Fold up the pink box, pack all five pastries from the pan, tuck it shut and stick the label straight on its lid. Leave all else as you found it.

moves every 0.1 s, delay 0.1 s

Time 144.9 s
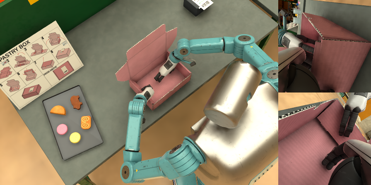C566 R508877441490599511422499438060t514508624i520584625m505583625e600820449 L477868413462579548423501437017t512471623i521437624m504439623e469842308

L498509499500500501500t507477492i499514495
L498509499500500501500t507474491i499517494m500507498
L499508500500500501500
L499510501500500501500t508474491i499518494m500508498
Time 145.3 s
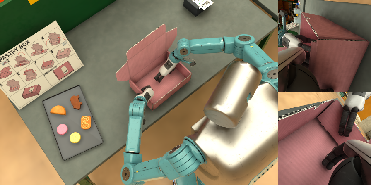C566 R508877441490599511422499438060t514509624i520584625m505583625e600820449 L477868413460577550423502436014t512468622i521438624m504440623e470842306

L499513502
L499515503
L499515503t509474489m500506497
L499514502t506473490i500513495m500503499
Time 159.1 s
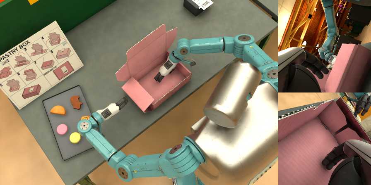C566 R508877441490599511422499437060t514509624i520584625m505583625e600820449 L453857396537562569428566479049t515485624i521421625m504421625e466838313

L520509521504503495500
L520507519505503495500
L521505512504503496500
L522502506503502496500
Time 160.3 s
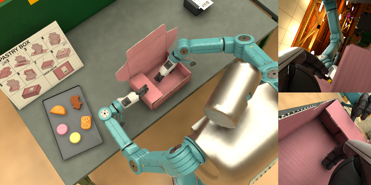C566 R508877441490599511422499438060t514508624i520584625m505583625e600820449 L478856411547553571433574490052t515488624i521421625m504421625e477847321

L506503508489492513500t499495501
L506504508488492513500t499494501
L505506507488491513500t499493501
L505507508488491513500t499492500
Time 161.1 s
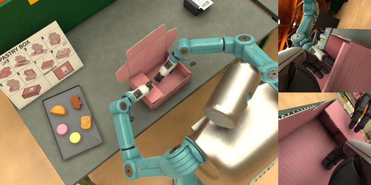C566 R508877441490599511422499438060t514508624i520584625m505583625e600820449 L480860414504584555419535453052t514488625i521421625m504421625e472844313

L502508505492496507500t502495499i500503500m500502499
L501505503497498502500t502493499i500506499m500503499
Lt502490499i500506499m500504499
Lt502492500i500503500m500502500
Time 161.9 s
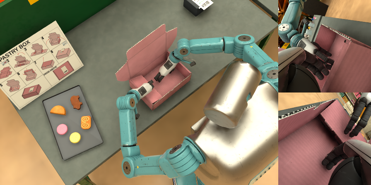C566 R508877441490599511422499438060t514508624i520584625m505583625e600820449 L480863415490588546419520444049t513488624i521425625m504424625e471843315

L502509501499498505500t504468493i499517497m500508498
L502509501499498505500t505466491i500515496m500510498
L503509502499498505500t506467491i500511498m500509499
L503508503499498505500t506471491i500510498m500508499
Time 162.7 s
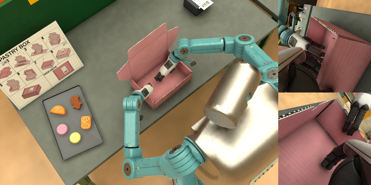C566 R508877441490599511422499437061t514505624i520579625m505583625e600820449 L479865414473586544421507439010t512468621i521445622m504441622e472844313

L503511502500499503500
L502511502500499503500
L502511502500500502500t507474491i499511497m500506499
L502511501500500502500
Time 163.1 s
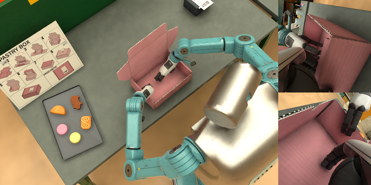C566 R508877441490599511422499437061t514506624i520579625m505583625e600820449 L478866414467583545423503437008t511467621i521445621m504442622e473845311

L501511500500500502500
L500512501500500502500
L499512500500500502500
L499513500500500502500
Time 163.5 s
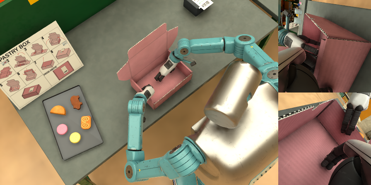C566 R508877441490599511422499438060t513506624i520579625m505583625e600820449 L478867414464581546423502436005t510465622i520446622m504445622e473845310

L499513500500501502500
L498513499500501501500
L497512499500500501500
L497513499500500501500
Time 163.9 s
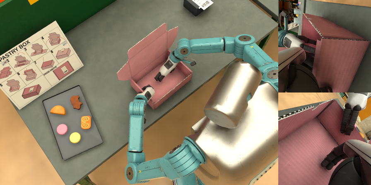C566 R508877441490599511422499438060t513506624i520579625m505583625e600820449 L478867413461578549423502437004t510464622i520446622m504445622e474846307

L497513499500500501500
L498513499499500501500
L498516500
L498519502
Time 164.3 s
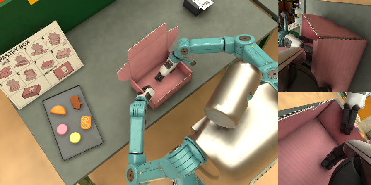C566 R508877441490599511422499438060t513506624i520579625m505583625e600820449 L478867413460576551423502436003t510463621i520445623m504444623e475846306

L498518502
L498516501
hold
hold
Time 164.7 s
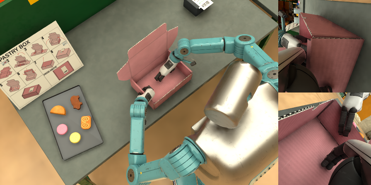C566 R508877441490599511422499437060t513506624i520579625m505583625e600820449 L478869413460576551423502436003t510463621i520445623m504444623e475847306

L499513500
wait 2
L498514501t507484495i501508497m501502500
L498515501t506489497i501505498m501500500
L499516500t506492498i501503499m500499500
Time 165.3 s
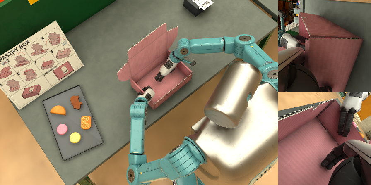C566 R508877441490599511422499437060t513506624i520579625m505583625e600820449 L477870413459576551423502436004t510463621i520445623m504444623e475847306

L499514500t505494498i500501499m500499500
L499513500t504496499i500501500m500498501
L499513500t503497499i499500500
L498513499t503497500m500498501
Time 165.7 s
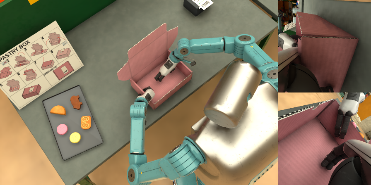C566 R508877441490599511422499437060t513506624i520579625m505583625e600820449 L478873414460577550423502436007t512465622i521444623m505442623e476847306

L498513499t503495499i500502500m500501500
hold
Lt503495499
hold
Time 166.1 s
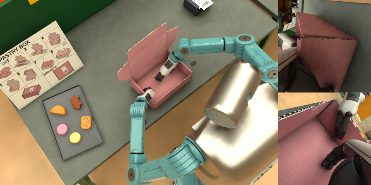C566 R508877441490599511422499437060t513506624i520579625m505583625e600820449 L478873413461578549423502436008t513466623i521444624m505442624e476847307

hold
L497508500501501502500t503488496i500506498m500503499
L497504500t504478492i499512495m500506498
L498502500t505473488i499515493m500507497
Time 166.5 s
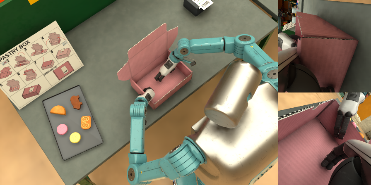C566 R508877441490599511422499437060t513506624i520579625m505583625e600820449 L478873413461578549423501436007t514466623i521445624m505443624e476847307

L498500500t504473488i499515493m500507497
L498500500t504473488i499516493m500507497
Lm500508497
Li499517492
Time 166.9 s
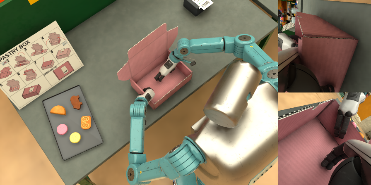C566 R508877442490599511422499437060t514506624i520579625m505583625e600820449 L478873413460578549423501436003t514464623i520445624m504445624e475847307

hold
hold
L498502500t502479492i498512495m501506498
L498504500t501484494i497509496m501504498
L498506500t500487496i498507498m500503499
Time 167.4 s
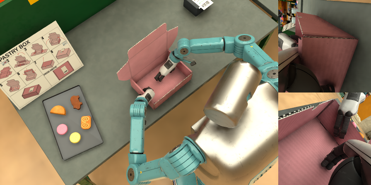C566 R508877442490599511422499437060t514506624i520579625m505583625e600820449 L478873413460577550423501437003t515464623i523446624m504445624e475847306

L498509500t500490497i499506498m500502499
L498511500t500491497i500505498
L498513500t500492497i499504498m500501499
L498515500t500493498i499503499
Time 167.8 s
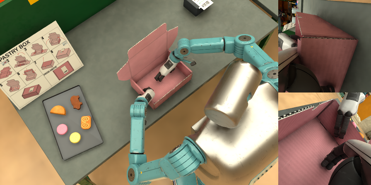C566 R508877441490599511422499437060t514506624i520579625m505583625e600820449 L478873413460577550423501436005t514465623i521446624m504445624e476847306

L498517500t502493498
L497517499i500502499
hold
Lt502493499m500500501
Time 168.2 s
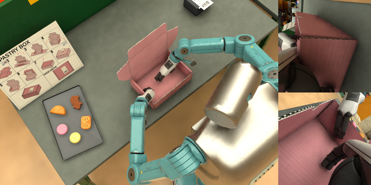C566 R508877441489599511422499438060t513506624i520579625m505583625e600820449 L478873413461578549423501436006t513466623i521446624m504445624e476847307

Li500502500
Lt502494499
hold
hold
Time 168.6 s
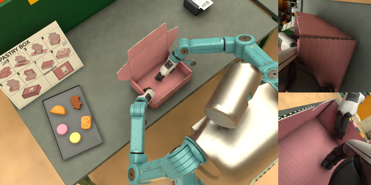C566 R508877441490599511422499438060t513506624i520579625m505583625e600820449 L478874413460578549423501436006t513466624i521445624m504444625e476847307

L497505500501501501500t502496499i500501500
L497495500500501500500t500499500
L497493500500501500500t500501500i500500499m500499500e499499500
L498492500500501499500t499502500i500499499m500499500
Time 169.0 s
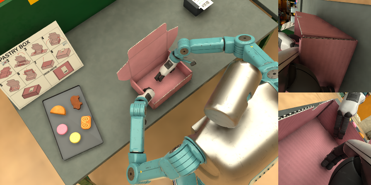C566 R508877442490599511422499437060t514506624i520579625m505583625e600820449 L478872413461579547423500436007t514466624i521444625m504443625e475846308

L499495499499501498500t499503500i500499499m500498499
L499494500497500497500t500504500i500498500m500498499
L499485500493500494500t501507500i500493500m500491499
L499474501489500490500t501511500i500485500m500485500
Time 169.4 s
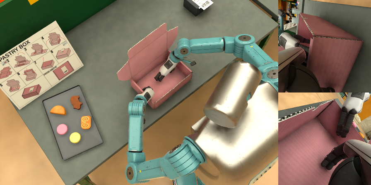C566 R508877442490599511422499437060t514506624i520579625m505583625e600820449 L478869413464582545423501436014t513469624i521441625m504440625e473845310

L498468501487500488500t501515500i500482500m500484500
L498467502487500488500t501518501i500481501m500483501
L498468502487500488500t501512500m500488500
L498470501487500489500
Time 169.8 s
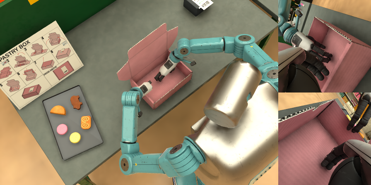C566 R508877442490599511422499437060t514506624i520579625m505583625e600820449 L478858412476592531423501436046t514484624i521422625m504423625e468839319

L499481501492500493500m500497500
hold
Lt500501500
hold
